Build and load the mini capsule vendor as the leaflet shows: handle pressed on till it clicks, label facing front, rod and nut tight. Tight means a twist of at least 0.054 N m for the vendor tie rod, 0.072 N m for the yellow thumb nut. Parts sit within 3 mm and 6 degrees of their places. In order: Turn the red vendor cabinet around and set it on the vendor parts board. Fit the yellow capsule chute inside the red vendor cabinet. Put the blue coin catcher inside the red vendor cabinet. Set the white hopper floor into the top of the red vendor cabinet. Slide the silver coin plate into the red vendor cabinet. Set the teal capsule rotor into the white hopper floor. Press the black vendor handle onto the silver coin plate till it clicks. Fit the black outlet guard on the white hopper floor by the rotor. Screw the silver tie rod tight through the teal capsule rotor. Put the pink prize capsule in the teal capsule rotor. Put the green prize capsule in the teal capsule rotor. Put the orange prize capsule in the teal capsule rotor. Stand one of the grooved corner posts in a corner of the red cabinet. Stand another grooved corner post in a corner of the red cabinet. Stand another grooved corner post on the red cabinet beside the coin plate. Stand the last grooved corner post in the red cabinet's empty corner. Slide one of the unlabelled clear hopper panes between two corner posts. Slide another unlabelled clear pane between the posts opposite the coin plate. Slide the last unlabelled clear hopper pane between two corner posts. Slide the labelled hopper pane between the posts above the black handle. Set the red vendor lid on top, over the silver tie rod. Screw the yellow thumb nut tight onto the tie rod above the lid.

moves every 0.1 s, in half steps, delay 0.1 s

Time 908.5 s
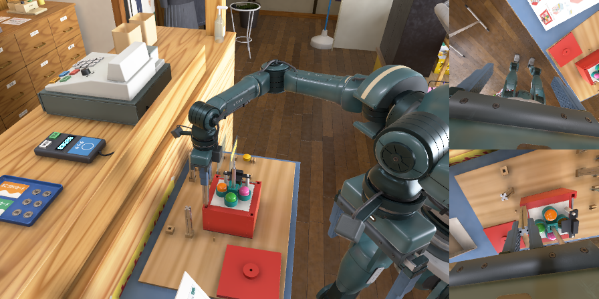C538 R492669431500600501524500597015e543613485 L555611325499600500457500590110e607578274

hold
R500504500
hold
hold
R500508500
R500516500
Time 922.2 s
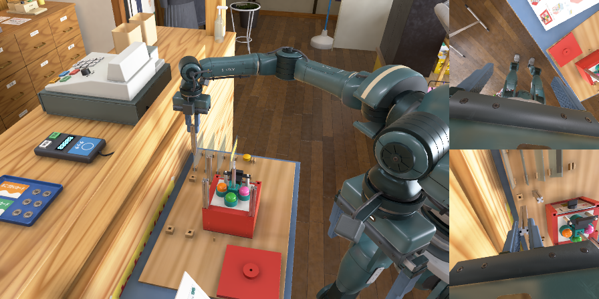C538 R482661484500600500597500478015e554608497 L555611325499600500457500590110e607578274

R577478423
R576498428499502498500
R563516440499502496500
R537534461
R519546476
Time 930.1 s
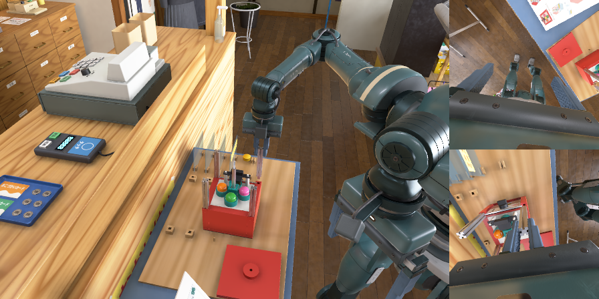C538 R534665457502600499597498477015e584598511 L555611325499600500457500591110e607578274

hold
hold
hold
R500504500
R499510498
R499512498498500499500
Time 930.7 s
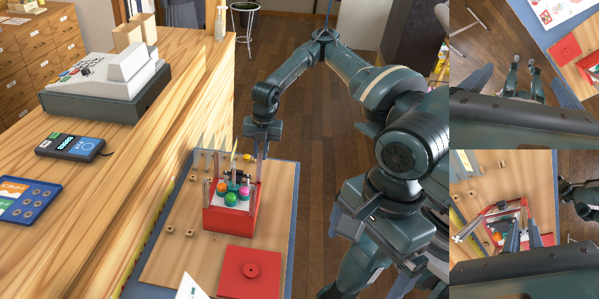C538 R534668457502600499597498477015e583598511 L555611325499600500457500591110e607578274

R499510498
R499506498
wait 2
R499500498
R499502498
R499510498
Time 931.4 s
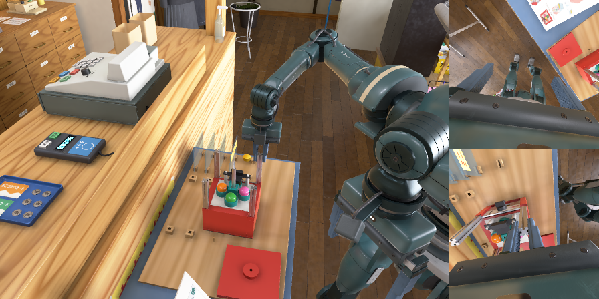C538 R534670457503600499597497477015e582598511 L555611325499600500457500590110e607578274

R499516498
R499512498
hold
hold
hold
R501500498498500501514
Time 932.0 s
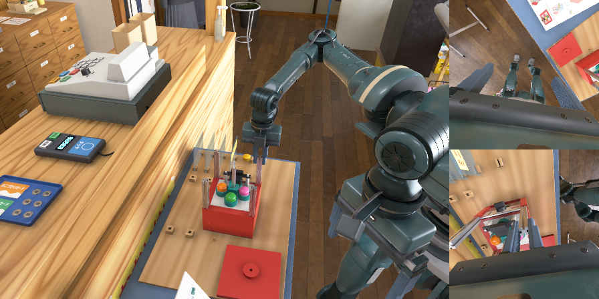C538 R534672457502600499597497477015e581598510 L555611325499600500457500590110e607578274

R501500498498500501509
R500500500
hold
R501486502
R501462502
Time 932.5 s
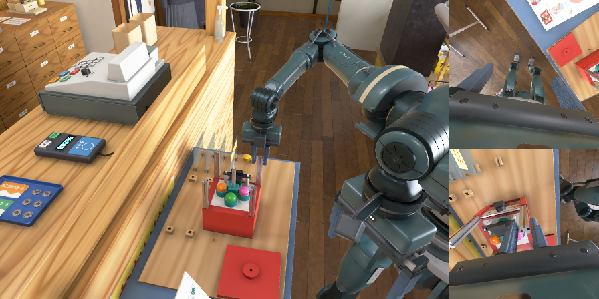C538 R534672457502600498597497477024e582598511 L555611325499600500457500590110e607578274

R496442507
R489434520
R479450537e515502502
R467480554e513502503
R457514572502498499493e507504502
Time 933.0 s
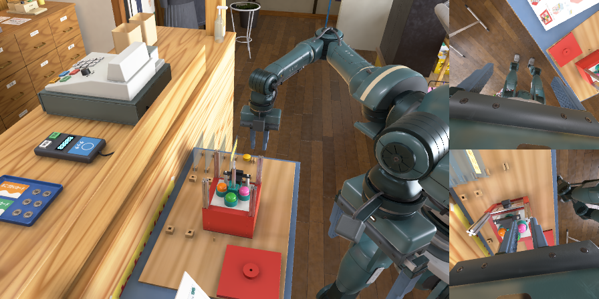C538 R531659461502600498597498477024e586597511 L555611325499600500457500590110e607578274

R446544585
R442562592501500502500
R441568597501500502500
R441568597
R437570598
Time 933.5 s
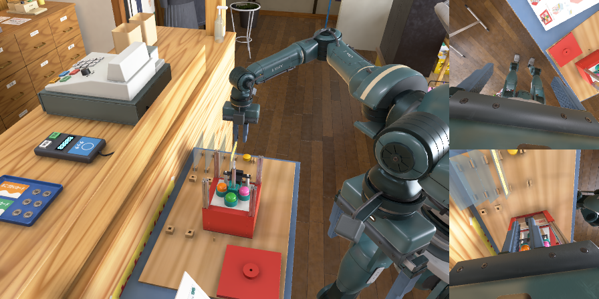C538 R518670483502600499597498477017e584598511 L555611325499600500457500590110e607577274

R441566595
R448558584501500504500
R461548562
R477540537
R488528518
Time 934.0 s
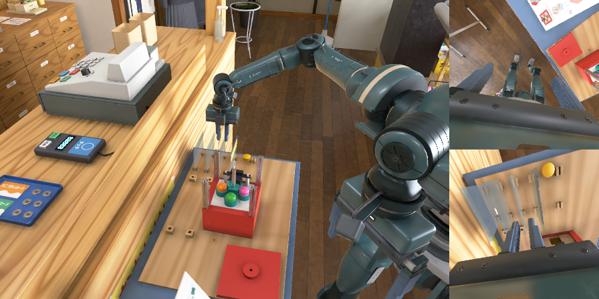C538 R504686506501600499597499478017e573602508 L555611325499600500457500591110e607577274

R496512507
hold
R500500500
hold
R502508501
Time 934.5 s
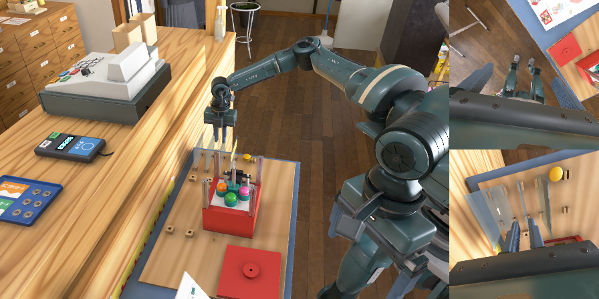C538 R503689509500600500597500478017e571603507 L555611325499600500457500590110e607577274

R506518507
R506530509
R503538505
R500534500
hold
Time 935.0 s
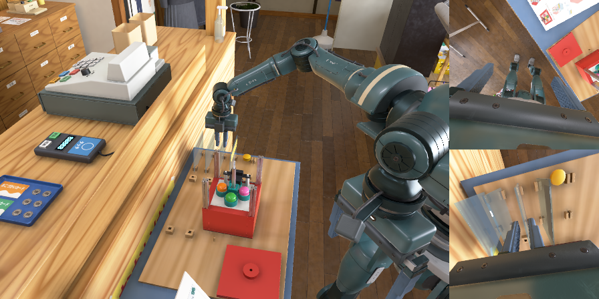C538 R504696510500600500597500478017e570604506 L555611325499600500457500591110e607577274

R500504500500502500483
hold
hold
hold
hold
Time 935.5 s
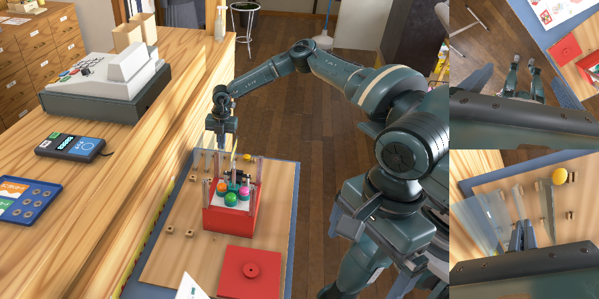C538 R504697510500600500597500477003e569605506 L555611325499600500457500591110e607577274

hold
R500486500
R500462500
R500430500
R501400502
R501380502e537486515
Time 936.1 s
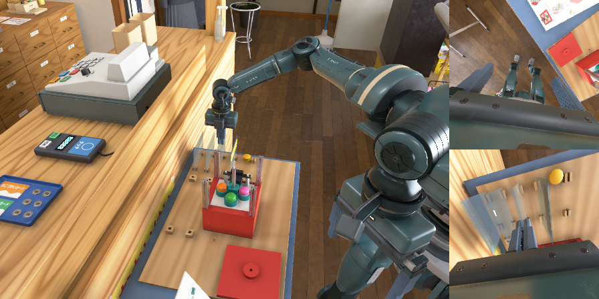C538 R504689510500600500597500477002e572603507 L555611325499600500457500590110e607577274

R501372502502498499500e532496512
R503374495e522494506
R508376483e514492505
R516392460e511494503
R526410433e511498503
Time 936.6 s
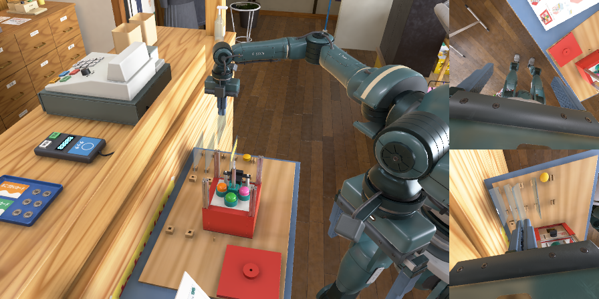C538 R504657508500600500597500478002e579600510 L555611325499600500457500591110e607578274

R533430408
R541450392499502498500
R543462383
R545466380
R544468378
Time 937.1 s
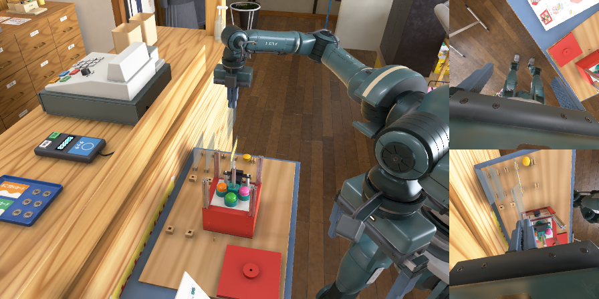C538 R513639485500600500597500477002e582599511 L555611325499600500457500591110e607578274

R543468377
R543470381499500496500
R543474383
R537486397
R530506417
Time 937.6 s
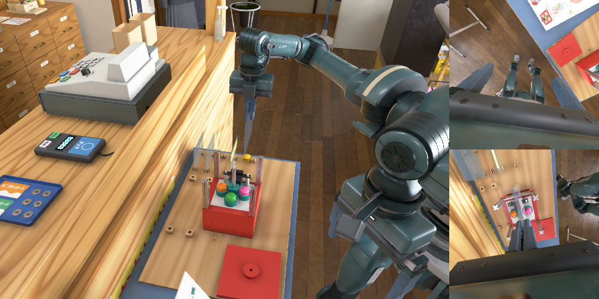C538 R524631453501600500597499477002e570601506 L555611325499600500457500590110e607578274

R520528443
R511544470498500499500
R503550489
R501548498
R502536499
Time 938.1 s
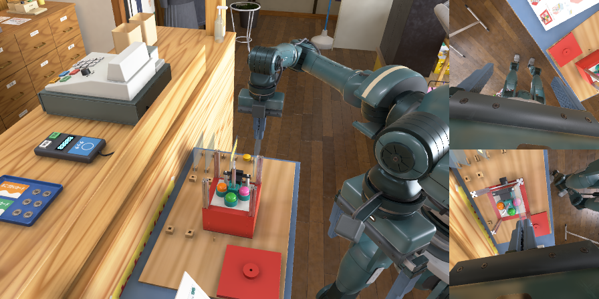C538 R529637440502600500597498476002e564603503 L555611325499600500457500591110e607578274

R500518500
hold
hold
hold
R505506497498498501500
R508514492499498502500
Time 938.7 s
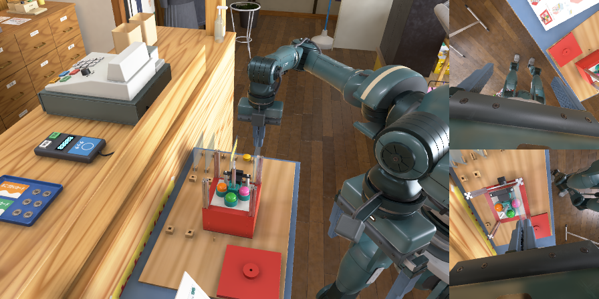C538 R529643440502600499597498477002e565603504 L555611325499600500457500590110e607578274

R507518494
R501516498
R500510500
hold
hold
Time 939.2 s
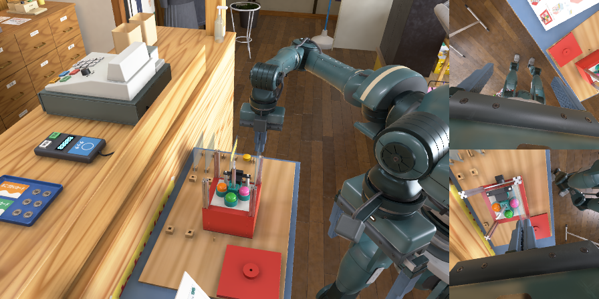C538 R530647439501600499597499477002e566603504 L555611325499600500457500590110e607578274

hold
R500524500
R500550500
R500566500498500501500
R499570498
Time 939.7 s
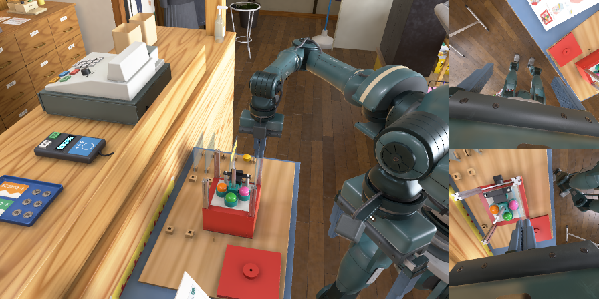C538 R530654439501600499597499477002e566603505 L555611325499600500457500590110e607578274

R501574498
R501570498
R499556498
R499540498
R499520498
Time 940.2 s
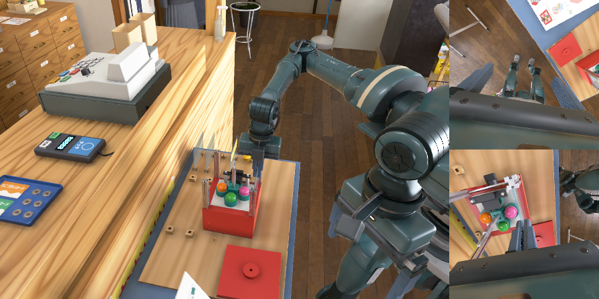C538 R530671439501600499597499477002e566604505 L555611325499600500457500591110e607578274

hold
hold
hold
R499502498498500501514
R499502498498500501511
hold
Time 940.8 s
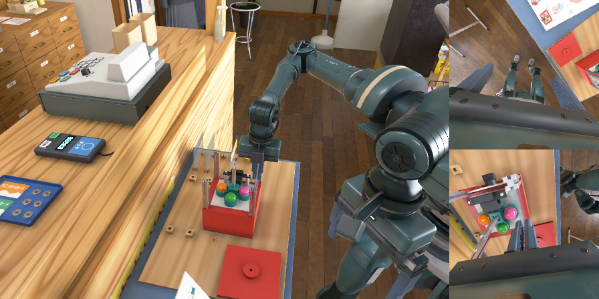C538 R530673439501600498597499477009e566605504 L555611325499600500457500590110e607578274

hold
R502488499
R500466500
R496444507
R491432519
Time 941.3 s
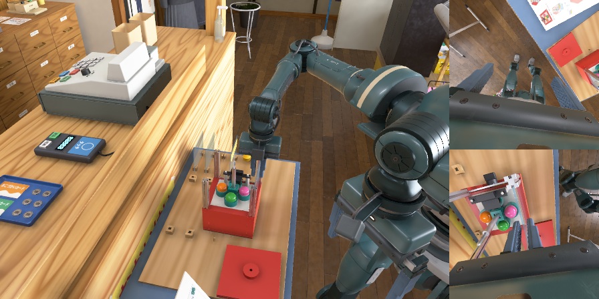C538 R530668439500600498597499477013e566604505 L555611325499600500457500590110e607578274

R484442533502500499500
R474464550
R462494568
R454522583
R449540595500500500504
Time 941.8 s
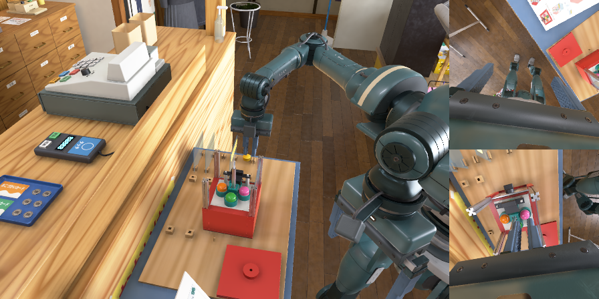C538 R523659452500600498597499477013e573600508 L555611325499600500457500591110e607578274

R445548597
R444550600
R444550600
R444548600
R444550600502498499500
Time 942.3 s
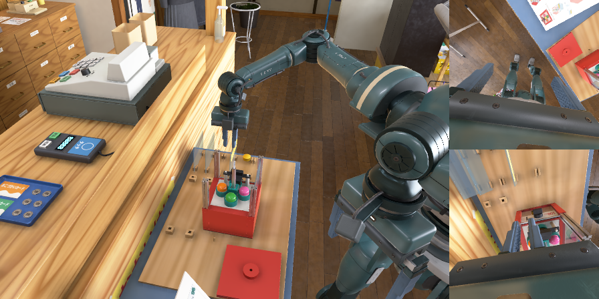C538 R509671479500600499597499477017e576598509 L555611325499600500457500590110e607578274

R443550598
R443550598
R450548590501500502500
R455542578
R466536559
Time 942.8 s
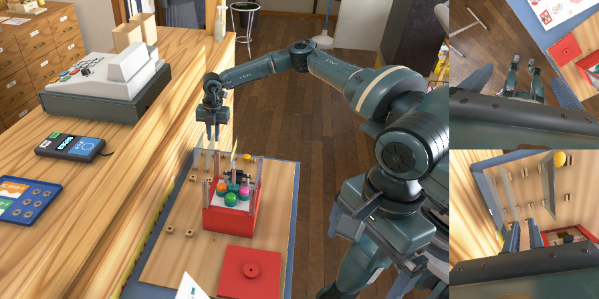C538 R495684505501600499598499478017e567604505 L555611325499600500457500591110e607578274

R480530532
R489522513
hold
hold
hold
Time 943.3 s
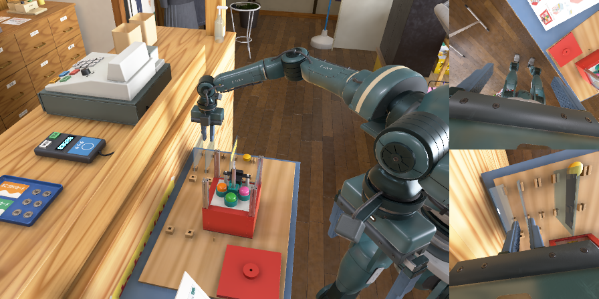C538 R492689512500600500598500478017e562610502 L555611325499600500457500590110e607578274

hold
R505512505
R508526508500502500500
R506540507
R501542502
R498530501
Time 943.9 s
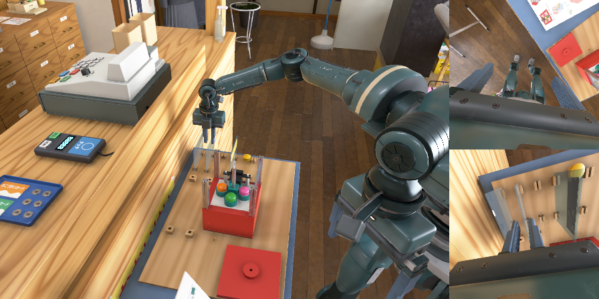C538 R493694513500600500597500477017e561611501 L555611325499600500457500591110e607578274

R498510501500500500483
hold
hold
hold
R500496500
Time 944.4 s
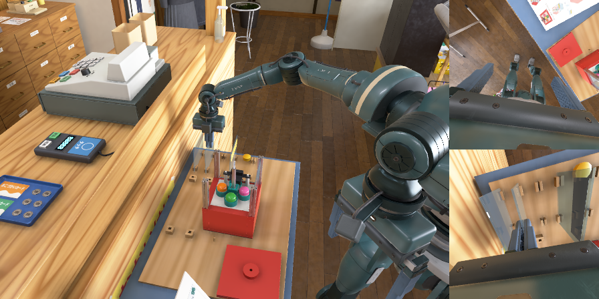C538 R493698513500600500597500477003e560613500 L555611325499600500457500591110e607578274

R500476500
R500450500
R501418502
R500396500
R501382502
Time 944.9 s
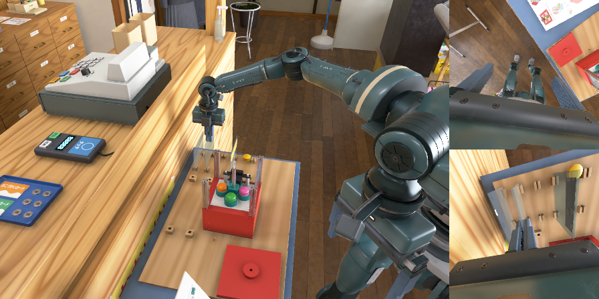C538 R493688513500600500597500477002e563609503 L555611325499600500457500590110e607578274

R502378499500498500500
R502378493500494500500
R505384480500488500500
R509400456500476500500
R515416432502464499500
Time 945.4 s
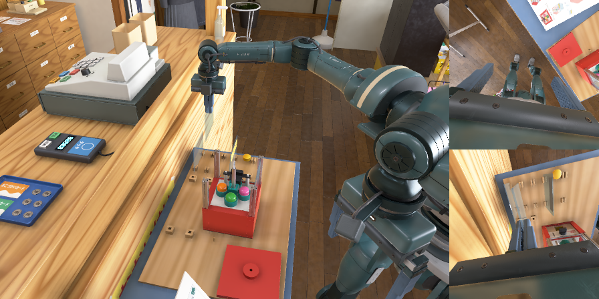C538 R493656511500600500598500482002e568602505 L555611325499600500457500590110e607578274

R519438408502452499500
R522454390500444500500
R522464382498438499500
R522468382498438499500
R524470380499438498500
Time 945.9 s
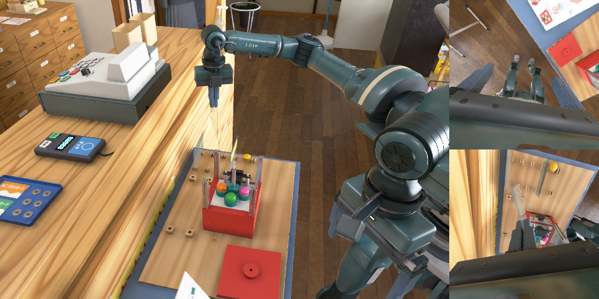C538 R497641489499600501598500520002e568602506 L555611325499600500457500590110e607578274

R523470378500438500500
R522470380498438499500e450510470 Le500500500
R522468380498436499500
R522468382500438500500
R523474384500440500500
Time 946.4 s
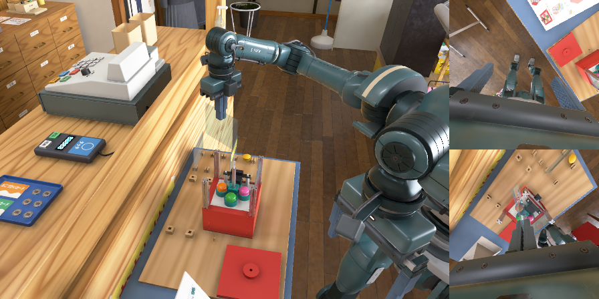C538 R503632457501600499571500570002e557605499 L555611325499600500457500590110e607578274

R521484393499446498500e448492452 Le500500500
R517500409499452498500e463478462 Le500500500
R512522437498466501500e479486477
R507540463498480501500e494500491
R504550484
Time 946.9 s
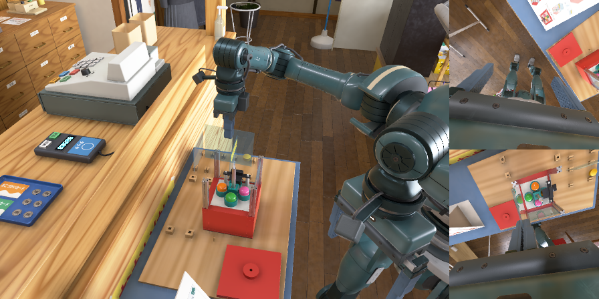C538 R508630428501600500527500596002e544603487 L555611324499600500457500590110e607578274

R501552496
R500550500500500500500
R500542500
R500524500
hold
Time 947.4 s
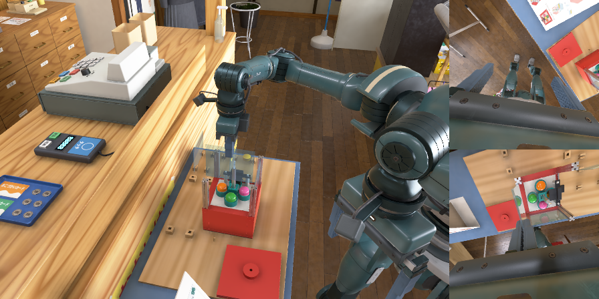C538 R509642426501600500523500597002e546606489 L555611325499600500457500591110e607578274

hold
hold
R500508500499500498500
R500516500
R500518500499500498500
R500514500
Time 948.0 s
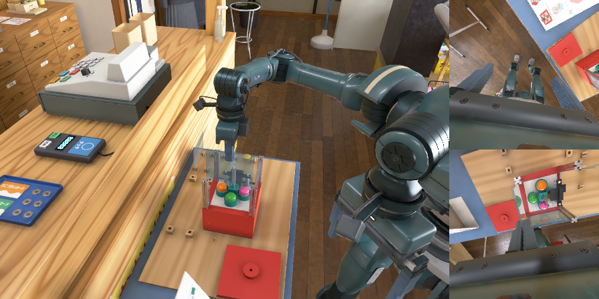C538 R509645426502600499523500597002e546606489 L555611325499600500457500590110e607578274

R500508500
hold
hold
R502524499
R502550499
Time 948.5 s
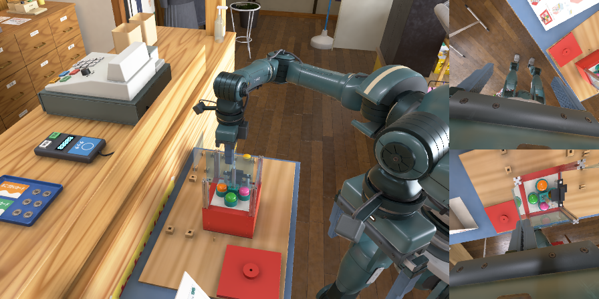C538 R509647426502600499523500597002e546607489 L555611325499600500457500590110e607578274

R500568500
R500572500
R499574498
R501570498
R502556499
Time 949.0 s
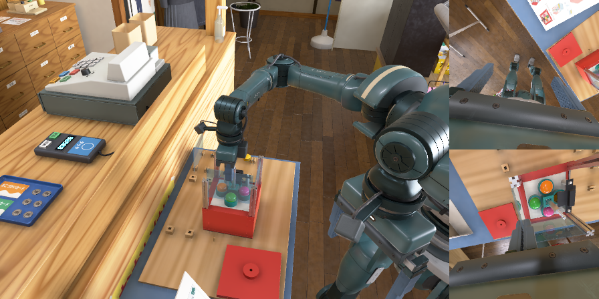C538 R509664426502600499523500597002e547611490 L555611325499600500457500590110e607578274

R500540500
R500522500
hold
hold
R500500500500500500514
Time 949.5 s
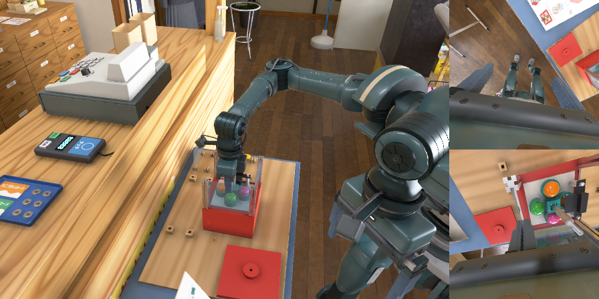C538 R509673427502600500523500597002e548613490 L555611325499600500457500590110e607578274

R500500500499500498511
hold
hold
R500494500
R500474500
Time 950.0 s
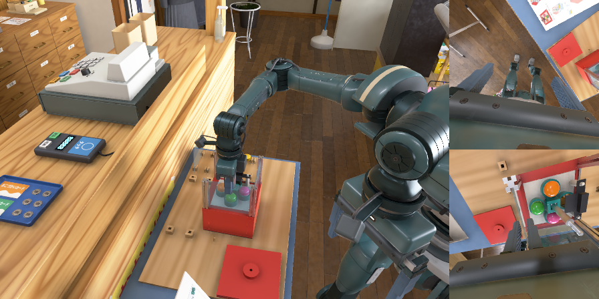C538 R509673427503600499523500597013e547613490 L555611325499600500457500590110e607578274

R501450502
R498426509501504502500
R494416522501512502500
R486432541500522500500
R479458561499532498500
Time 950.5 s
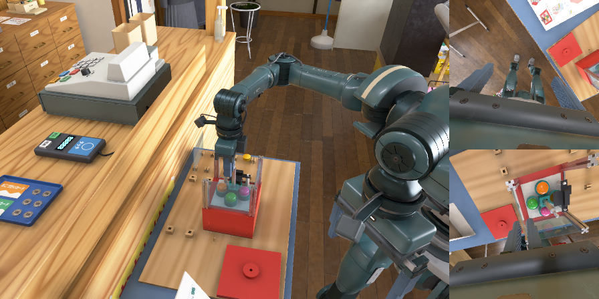C538 R508657429501600499529500596013e548610491 L555611325499600500457500590110e607578274

R471490586500544500500
R466516604500554500504
R462532614502558499500
R459536617502560499500
R459536617500562500500
